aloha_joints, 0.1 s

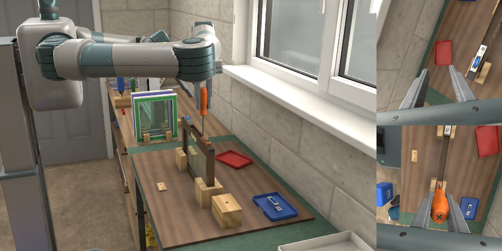R joints 93 42 -86 114 -85 95 -16, 545 -195 374, 0 -1 -100, 100 -2 0, 27. L joints 76 32 -75 127 -127 92 25, 597 68 356, 52 -17 -83, -78 -48 -39, 46. Torso joints 832. Base. Camera 122 -1388 782, 27 89 -36, 95 -30 -1
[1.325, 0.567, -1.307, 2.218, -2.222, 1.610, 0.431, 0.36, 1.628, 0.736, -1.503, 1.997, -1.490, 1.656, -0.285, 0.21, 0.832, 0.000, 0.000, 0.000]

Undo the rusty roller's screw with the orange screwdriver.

[1.321, 0.567, -1.310, 2.217, -2.229, 1.607, 0.430, 0.36, 1.608, 0.734, -1.492, 1.993, -1.500, 1.662, -0.889, 0.13, 0.834, 0.000, 0.000, 0.000]
